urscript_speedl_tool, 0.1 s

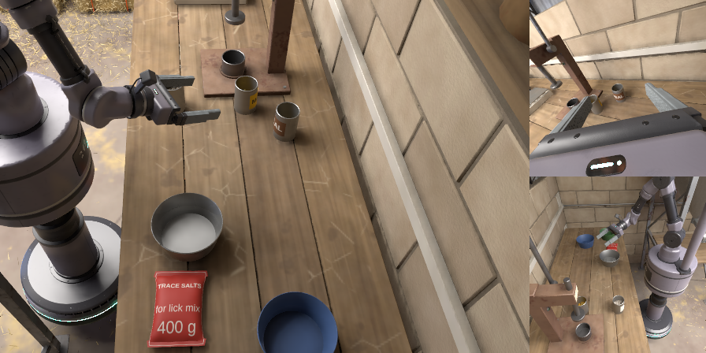R -87 772 808, 75 38 54, 56 5 -82, 110. Camera 1934, 7 80 60, 100 -8 0

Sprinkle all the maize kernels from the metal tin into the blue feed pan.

speedl(in_tool([-0.055, -0.088, 0.209, 0.17, -0.22, -0.18]), a=5)
rq_move(0)
